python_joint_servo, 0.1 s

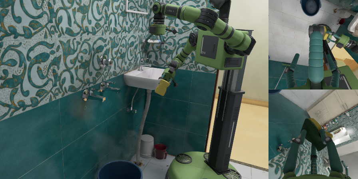R joints -11 53 -31 140 18 -34 21, 378 -86 899, 64 62 -46, -69 73 3, 45. L joints 114 9 -91 75 112 -98 67, 477 -9 1140, 0 0 -100, 0 -100 0, 102. Torso joints 739. Camera 1016 1140 1290, -32 -90 -30, -94 33 4
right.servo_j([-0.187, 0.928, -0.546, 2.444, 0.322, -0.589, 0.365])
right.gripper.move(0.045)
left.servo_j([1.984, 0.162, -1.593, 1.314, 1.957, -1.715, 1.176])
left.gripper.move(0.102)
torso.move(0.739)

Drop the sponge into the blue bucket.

right.servo_j([-0.190, 0.558, -0.584, 2.280, -0.008, -0.775, 0.350])
right.gripper.move(0.044)
left.servo_j([1.984, 0.162, -1.593, 1.312, 1.956, -1.715, 1.175])
